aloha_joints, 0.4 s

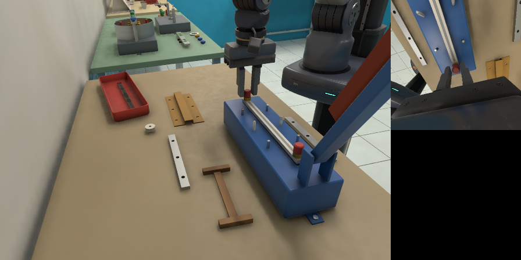R joints 0 32 95 0 53 -61, 476 -1 108, 0 0 -100, 87 -49 0, 24. Torso joints 496. Base. Camera 983 391 399, -54 -65 -54, -74 67 -5
[0.002, 0.551, 1.662, -0.002, 0.931, -1.064, 0.22, 0.496, 0.000, 0.000, 0.000]

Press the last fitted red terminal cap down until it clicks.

[0.005, 0.551, 1.663, 0.008, 0.928, -1.073, 0.00, 0.496, 0.000, 0.000, 0.000]
